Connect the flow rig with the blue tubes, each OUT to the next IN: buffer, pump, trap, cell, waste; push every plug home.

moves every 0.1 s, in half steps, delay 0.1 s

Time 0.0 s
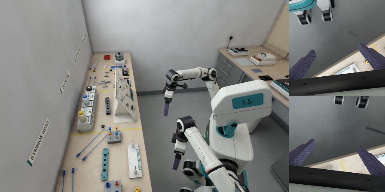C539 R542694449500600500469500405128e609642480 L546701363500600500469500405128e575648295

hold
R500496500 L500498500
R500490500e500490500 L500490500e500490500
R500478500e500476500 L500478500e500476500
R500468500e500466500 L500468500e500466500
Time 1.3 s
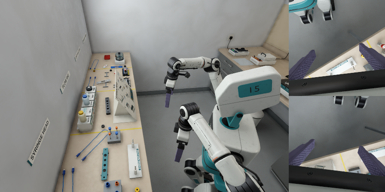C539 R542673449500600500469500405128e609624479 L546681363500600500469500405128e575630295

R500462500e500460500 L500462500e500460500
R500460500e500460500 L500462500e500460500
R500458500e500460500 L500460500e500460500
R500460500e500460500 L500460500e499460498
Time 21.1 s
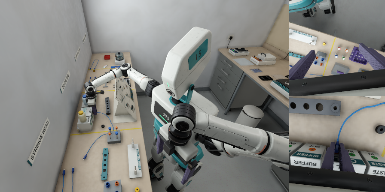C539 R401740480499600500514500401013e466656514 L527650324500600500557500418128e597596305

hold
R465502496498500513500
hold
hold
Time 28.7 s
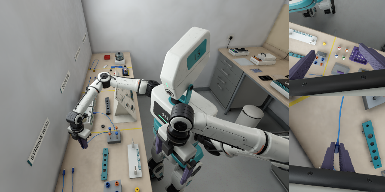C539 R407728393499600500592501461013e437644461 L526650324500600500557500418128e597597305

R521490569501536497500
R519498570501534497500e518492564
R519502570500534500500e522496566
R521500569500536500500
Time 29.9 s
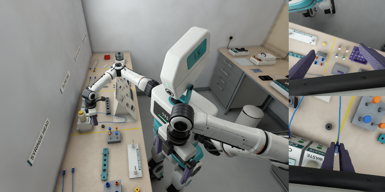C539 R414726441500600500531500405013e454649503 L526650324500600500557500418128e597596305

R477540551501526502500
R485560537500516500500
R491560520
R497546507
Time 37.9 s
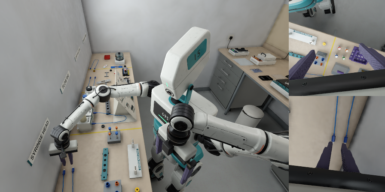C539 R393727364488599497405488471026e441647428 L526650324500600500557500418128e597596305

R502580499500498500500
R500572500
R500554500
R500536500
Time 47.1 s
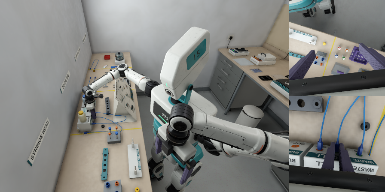C539 R402740468500600500514500401012e462655511 L526650324500600500557500418128e597597305

R508496502500500500500
hold
R508496502501500497514
hold
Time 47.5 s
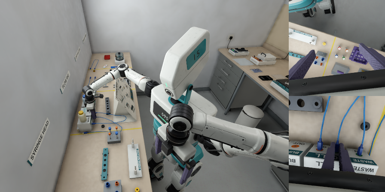C539 R402740468499600500514500401012e462655511 L526650324500600500557500418128e597596305

R508496502
hold
hold
R499502498500500500500
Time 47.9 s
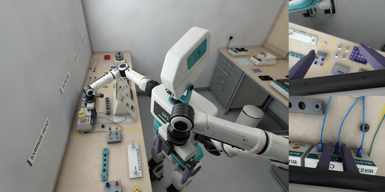C539 R403739469500600500514500401026e462655512 L526650324500600500557500418128e597596305

R499498498
R503474501
R505450497
R506440480
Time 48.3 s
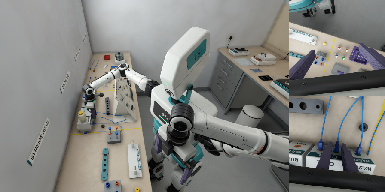C539 R404736468500600500514500401026e463655512 L526650324500600500557500418128e597596305

R507440458500502500500
R510454431
R513472413
R512484408
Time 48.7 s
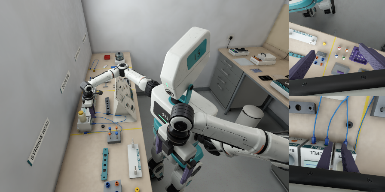C539 R406724457500600500513500401026e461653510 L526650324500600500557500418128e597596305

R513486413500502500500e460480454
R510490431e470480462
R506492452
R504496476
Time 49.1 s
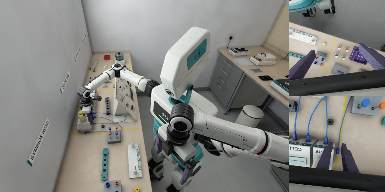C539 R408722440500600501512501401026e453649501 L526650324500600500557500418128e597596305

hold
R500500500
hold
R500504500500500500489
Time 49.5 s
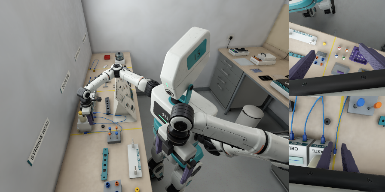C539 R408721438500600500513500401026e452649499 L526650324500600500557500418128e597596305

R500522500500498500500
R499542503499494498500
R499554503499492498500
R499558503500494500500
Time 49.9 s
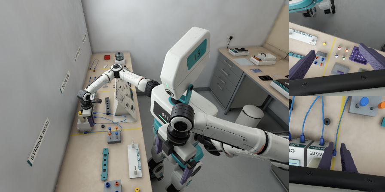C539 R408728438501600500515500401015e451650499 L526650324500600500557500418128e597596305

R498558501
R500558500
R501558502
R501554502
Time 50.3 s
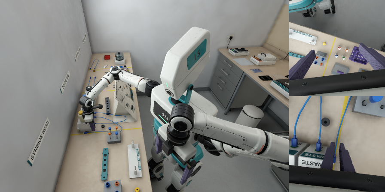C539 R408741438501600500517500402015e450653498 L526650324500600500557500418128e597596305

R500542500e497504490
R499528498e497502495
R499514498e500502496
Re502500499
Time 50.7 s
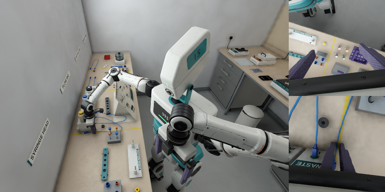C539 R408749439501600500517500401015e449655496 L526650324500600500557500418128e597596305

R500500500500500500485
hold
hold
hold
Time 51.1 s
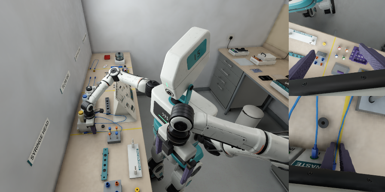C539 R408749439501600500517500401008e449655496 L526650324500600500557500418128e597597305

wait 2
R502498499500498500500
R510494497500494500500
R516488492500488500500
R524486490500484500500
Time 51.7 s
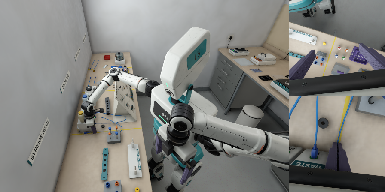C539 R409748438501600500519500402002e449654496 L526650324500600500557500418128e597596305

R529488487500482500500
R533492485500482500500
R533498485500482500500
R531504486499482498500
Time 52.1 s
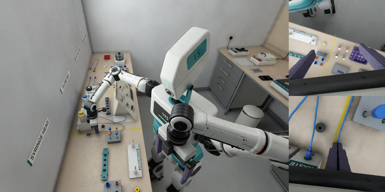C539 R414746436500600500530500405002e450654497 L526650324500600500557500418128e597596305

R529510487499482498500
R526514489500484500500
R522512489500488500500
R510506494500492500500
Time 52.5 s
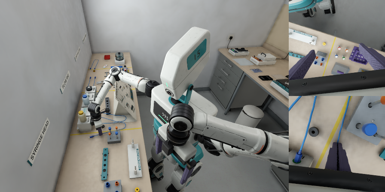C539 R422748433500600500544500410002e450655497 L526650324500600500557500418128e597596305

R503502498
hold
hold
hold
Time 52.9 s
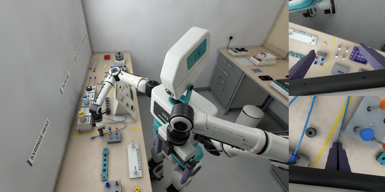C539 R423749432500600500547500412002e450655497 L526650324500600500557500418128e597596305

R500500500500500500524
hold
hold
hold
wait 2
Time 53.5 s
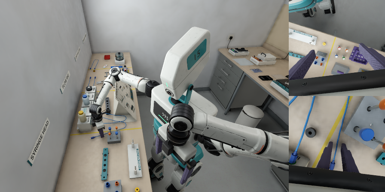C539 R423749432500600500547500412026e450655497 L526650324500600500557500418128e597596305

R500486500
R500462500
R496438498
R491424496e506478506
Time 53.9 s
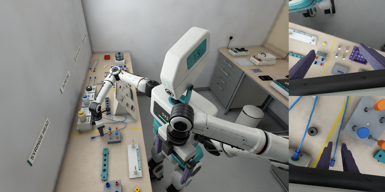C539 R423743432500600500548500412026e450654498 L526650324500600500557500418128e597596305

R473430486e494474490
R448450473
R441470468
R450480472
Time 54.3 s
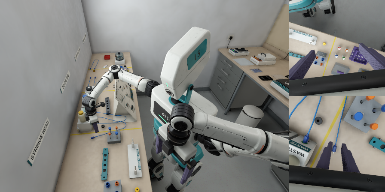C539 R415730428501600500548500412026e449650495 L526650324500600500557500418128e597596305

R469488484
R487496494
hold
hold
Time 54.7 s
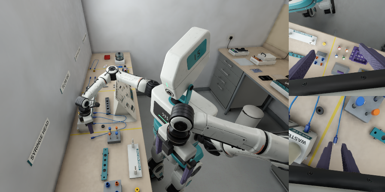C539 R410728424501600500548500412026e445648489 L526650324500600500557500418128e597596305

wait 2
R498520504500504500500
R496542505500508500500
R498558504498512501500
R499564503499512503500
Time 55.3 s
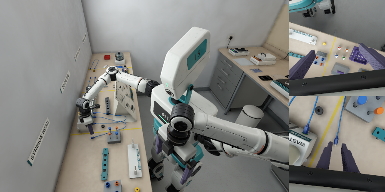C539 R409732425501600500545500411026e445650489 L526650324500600500557500418128e597597305

R499562503
R498554501500502500500e494512490
R498540501e495508489
R500526500e497506495
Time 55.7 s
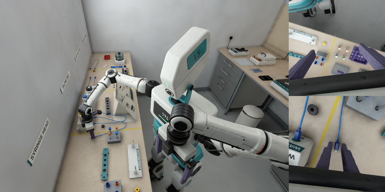C539 R409745426500600500540500408026e444654487 L526650324500600500557500418128e597596305

R502514499e501500497
Re500496500
R499500498500500500474
hold
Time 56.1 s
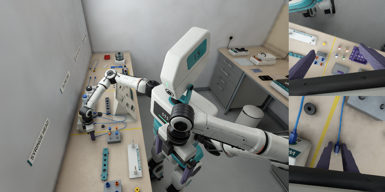C539 R409749426500600500540500408027e444654486 L526650324500600500557500418128e597597305

hold
hold
hold
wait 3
R500474500
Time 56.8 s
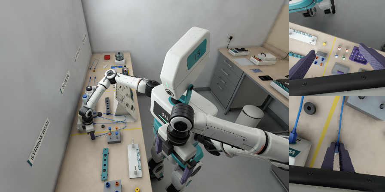C539 R409749425500600500540500408013e443654486 L526650324500600500557500418128e597596305

R498444501
R501416502
R506404506500502500500
R523412519500504500500
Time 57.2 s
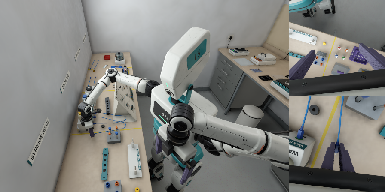C539 R409738426499600500540500408013e445651489 L526650324500600500557500418128e597596305

R539432537502506499500
R532462567501508497500
R515488594501508497500
R498500604499508498500
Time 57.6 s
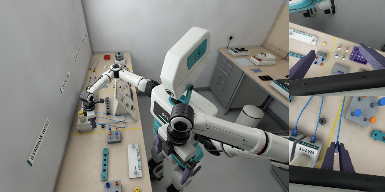C539 R415723434499600500536500407013e452650500 L526650324500600500557500418128e597596305

R487502606500508500500
R482502605502508499500
R480502606503508501500
R477502605503508501500
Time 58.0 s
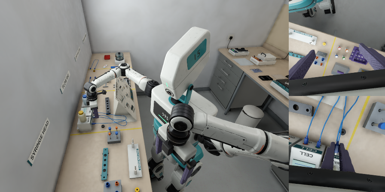C539 R413723454500600499531499405013e464654513 L526650324500600500557500418128e597596305

R479500604502508499500
R479500604500508500500e536516520
R480502606501506502500e532518518
R480500606503506501500e522512513
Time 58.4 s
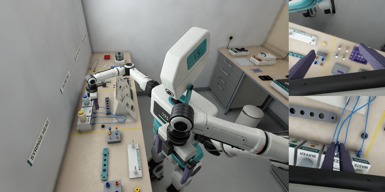C539 R408723478500600499525499403013e473657519 L526650324500600500557500418128e597597305

R479500604503508501500e514506508
R477502605503508501500e507506503
R479502604501508502500
R480512601501508502500
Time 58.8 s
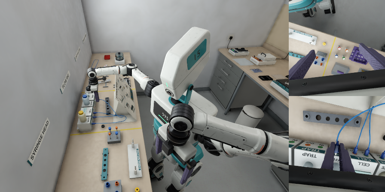C539 R403723504500600499519499402013e476660521 L526650324500600500557500418128e597596305

R481528596503506501500
R484552573503504501500
R489572547
R493566523
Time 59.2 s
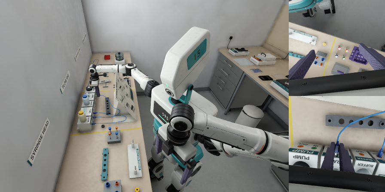C539 R399730524500600499514499401013e474659520 L526650324500600500557500418128e597596305

R497546507
R499522498
R499506498
hold
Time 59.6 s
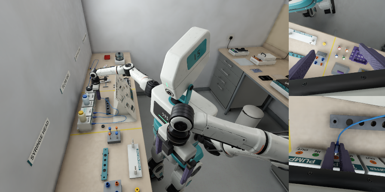C539 R399740527500600500514500401013e472658519 L526650324500600500557500418128e597596305

R500500500
hold
R495500499
R489498497499500498500
R487498498
R490500499
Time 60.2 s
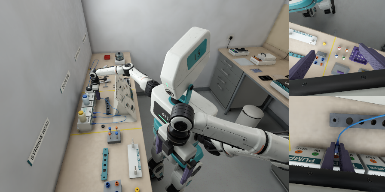C539 R397740527500600499514499401013e470658518 L526650324500600500557500418128e597596305

R490500499
R487500498501498502500
R485500498
R483500499500500504500
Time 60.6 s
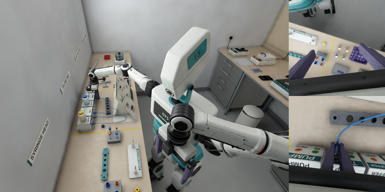C539 R396740526501600499514499401013e468657516 L526650324500600500557500418128e597596305

hold
R485500498
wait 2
R477502497498500508500
R469502495499500510500
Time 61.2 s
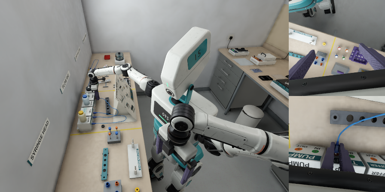C539 R396740526501600500515500401013e467657515 L526650324500600500557500418128e597596305

R466502495499500510500
R462502495500500512500
R459502494
R459502494500502512500
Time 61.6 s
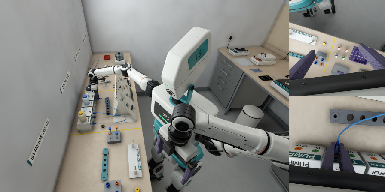C539 R395740526500600499515499401013e466656515 L527650323500600500557500418128e597596305

R462502495
R464502494498500513500
hold
hold
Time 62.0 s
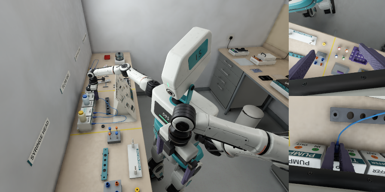C539 R394740526500600499514499401013e465656514 L527650323500600500557500418128e597596305

hold
R465502496
R473502498501500509500
R485500498501500506500
R495500499500500504500
R503500501500498500500
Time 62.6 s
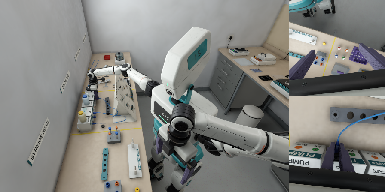C539 R394740526500600500514500401013e466656515 L526650324500600500557500418128e597596305

R504498500
R505500501500500500500
hold
hold
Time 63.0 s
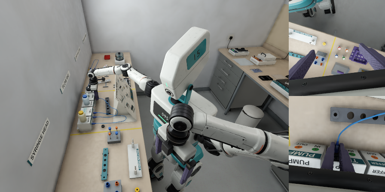C539 R394740526500600500514500401013e467657516 L526650324500600500557500418128e597596305

R505498501499500498513 L500500500
hold
hold
R505498501502500499500
